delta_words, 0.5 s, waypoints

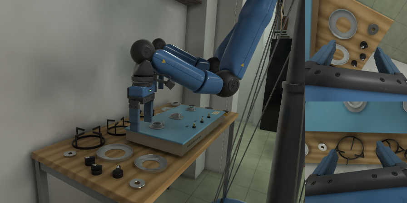R 31 179 1148, 0 100 0, -36 0 -93, 94. L -30 217 663, 0 100 0, -36 0 -93, 94. Base. Camera 394, 0 22 98, 100 -2 0

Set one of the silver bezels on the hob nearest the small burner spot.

R right 6 down 29 away 45 cw 2 tipright 1 close 30 L right 1 down 61 away 1 cw 6 tipright 1 close 40 B500500500
